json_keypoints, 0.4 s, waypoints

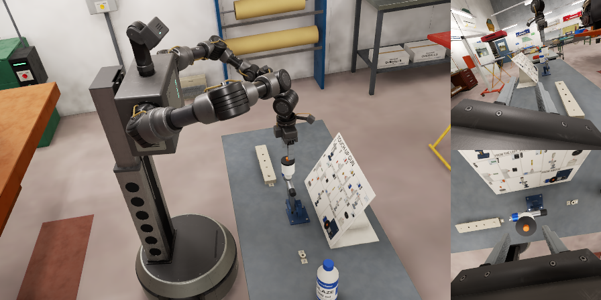R 564 -223 1033, 1 0 -100, 19 -98 0, 66. L 571 307 968, 27 -96 1, -85 -24 -47, 41. Base. Camera 482 -1408 1967, -10 79 -61, 99 3 -12
{"right": {"points": [563.6, -223.7, 1153.2, 556.1, -181.1, 1033.2, 572.6, -265.6, 1033.1]}, "left": {"points": [537.9, 422.9, 967.0, 545.1, 300.1, 953.5, 596.3, 314.9, 982.1]}, "base": [0.0, 0.0, 0.000]}

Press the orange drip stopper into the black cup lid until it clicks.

{"right": {"points": [514.5, -204.1, 1206.3, 503.8, -140.3, 1086.1, 528.2, -268.0, 1086.5]}, "left": {"points": [537.3, 423.4, 967.1, 544.8, 300.6, 953.6, 595.9, 315.4, 982.2]}, "base": [0.0, 0.0, -0.001]}
